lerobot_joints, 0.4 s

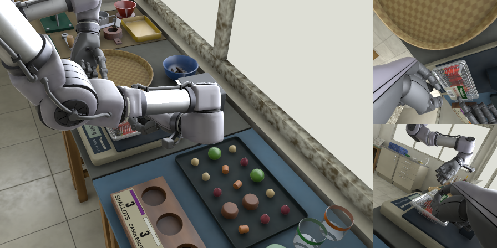R joints 17 -5 59 56 -103 -97, 350 -46 799, -34 38 -86, -17 87 46, 0, tips 33 78 94, 26 107 123, 5 40 64, -11 37 59, -27 36 54. L joints -9 0 107 43 -109 118, 311 109 870, 3 -96 -26, 42 -22 88, 4, tips 15 -33 124, 22 -61 125, 5 -44 74, -11 -40 66, -27 -38 60. Torso joints 569. Base. Camera 101 -697 1432, 39 65 -65, 88 -47 6
{"right_j1.pos": 16.7, "right_j2.pos": -5.1, "right_j3.pos": 59.2, "right_j4.pos": 55.6, "right_j5.pos": -103.0, "right_j6.pos": -97.4, "right_grip.pos": 0, "right_thumb_x.pos": 32.6, "right_thumb_y.pos": 78.4, "right_thumb_z.pos": 94.4, "right_index_x.pos": 26.1, "right_index_y.pos": 106.8, "right_index_z.pos": 122.7, "right_middle_x.pos": 5.0, "right_middle_y.pos": 40.4, "right_middle_z.pos": 63.9, "right_ring_x.pos": -11.2, "right_ring_y.pos": 37.1, "right_ring_z.pos": 58.6, "right_little_x.pos": -26.8, "right_little_y.pos": 36.2, "right_little_z.pos": 54.5, "left_j1.pos": -8.6, "left_j2.pos": 0.3, "left_j3.pos": 106.9, "left_j4.pos": 42.7, "left_j5.pos": -109.4, "left_j6.pos": 117.6, "left_grip.pos": 5, "left_thumb_x.pos": 14.7, "left_thumb_y.pos": -32.9, "left_thumb_z.pos": 124.0, "left_index_x.pos": 21.7, "left_index_y.pos": -60.8, "left_index_z.pos": 125.5, "left_middle_x.pos": 5.0, "left_middle_y.pos": -43.6, "left_middle_z.pos": 74.1, "left_ring_x.pos": -11.3, "left_ring_y.pos": -40.3, "left_ring_z.pos": 65.7, "left_little_x.pos": -27.0, "left_little_y.pos": -37.6, "left_little_z.pos": 59.5, "t1.pos": 568.6, "forward.pos": 0.0, "left.pos": 0.0, "turn_left.pos": 0.0}

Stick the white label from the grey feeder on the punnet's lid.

{"right_j1.pos": 14.4, "right_j2.pos": -7.3, "right_j3.pos": 65.8, "right_j4.pos": 53.1, "right_j5.pos": -104.5, "right_j6.pos": -93.4, "right_grip.pos": 0, "right_thumb_x.pos": 33.4, "right_thumb_y.pos": 78.6, "right_thumb_z.pos": 94.3, "right_index_x.pos": 24.4, "right_index_y.pos": 90.4, "right_index_z.pos": 125.5, "right_middle_x.pos": 5.0, "right_middle_y.pos": 40.2, "right_middle_z.pos": 64.2, "right_ring_x.pos": -11.1, "right_ring_y.pos": 37.0, "right_ring_z.pos": 59.3, "right_little_x.pos": -26.6, "right_little_y.pos": 35.8, "right_little_z.pos": 54.9, "left_j1.pos": -8.8, "left_j2.pos": 3.5, "left_j3.pos": 109.1, "left_j4.pos": 46.5, "left_j5.pos": -110.1, "left_j6.pos": 119.7, "left_grip.pos": 5, "left_thumb_x.pos": 14.8, "left_thumb_y.pos": -32.8, "left_thumb_z.pos": 124.0, "left_index_x.pos": 21.1, "left_index_y.pos": -61.0, "left_index_z.pos": 125.6, "left_middle_x.pos": 5.0, "left_middle_y.pos": -43.7, "left_middle_z.pos": 73.7, "left_ring_x.pos": -11.4, "left_ring_y.pos": -40.1, "left_ring_z.pos": 65.3, "left_little_x.pos": -27.3, "left_little_y.pos": -37.5, "left_little_z.pos": 59.0, "t1.pos": 568.5, "forward.pos": 0.0, "left.pos": -0.1, "turn_left.pos": 0.0}
